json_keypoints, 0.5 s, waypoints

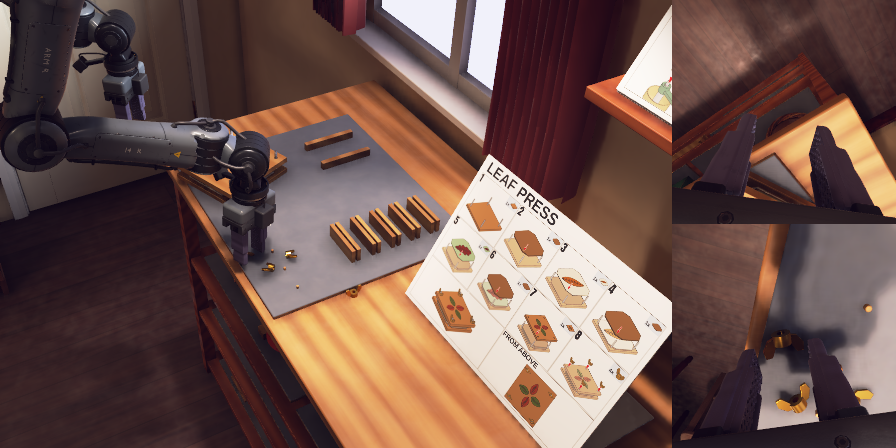R 229 -264 34, -9 -5 -99, 87 49 -10, 40. L 117 151 109, 0 0 -100, 65 76 0, 46. Base. Camera -77 -1310 1024, 32 69 -65, 91 -42 1
{"right": {"points": [240.1, -258.5, 153.2, 203.6, -278.8, 36.9, 255.4, -249.7, 30.8]}, "left": {"points": [117.5, 151.2, 228.5, 138.9, 176.0, 108.5, 96.0, 126.3, 108.5]}, "base": [0.0, 0.0, 0.000]}

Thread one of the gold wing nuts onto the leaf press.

{"right": {"points": [240.0, -258.5, 142.3, 204.4, -277.7, 25.9, 253.3, -250.2, 20.1]}, "left": {"points": [117.4, 151.5, 228.5, 138.8, 176.4, 108.5, 95.9, 126.7, 108.5]}, "base": [-0.1, 0.1, 0.000]}
